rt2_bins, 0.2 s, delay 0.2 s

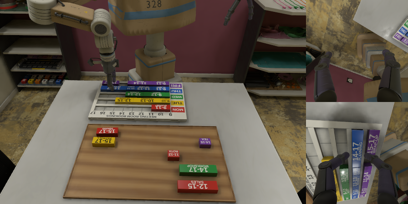R 216 -338 58, -14 9 -99, -85 50 17, 37, tips 0 -28 146, 0 26 147. L 339 241 292, 0 0 -100, 0 -100 0, 126, tips 0 75 146, 0 -74 147. Base. Camera 1074 -603 661, -68 38 -63, 48 88 0

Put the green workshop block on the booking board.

0 128 128 128 128 128 128 179 128 128 128 128 128 128 128 128 128 128 128 128 0 128 128 128 128 128 128 128 128 128
